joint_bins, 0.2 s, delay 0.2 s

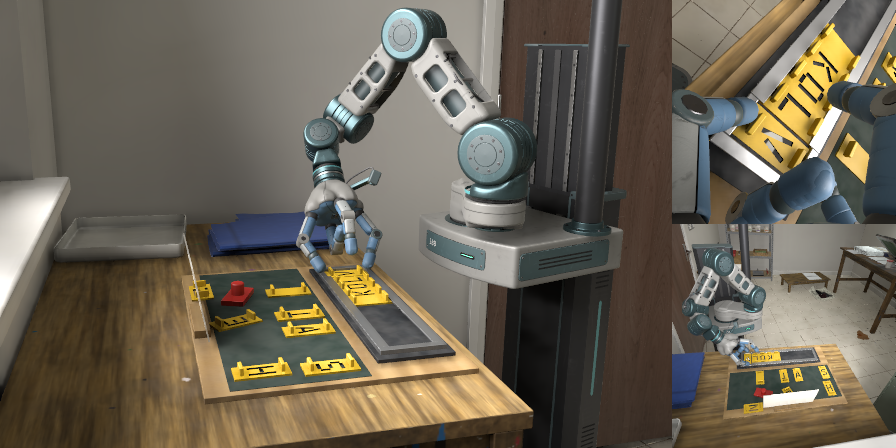R joints -55 118 33 115 -49 54 -13, 404 24 40, 17 64 -75, 97 -25 0, 68, tips 0 -43 158, 62 0 158, 0 44 158, 24 0 98. Torso joints 528. Camera 1048 1141 425, -48 -85 -24, -87 49 1

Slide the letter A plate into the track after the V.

129 123 121 130 122 129 137 107 128 128 128 128 128 128 128 128 128 128 128 128 128
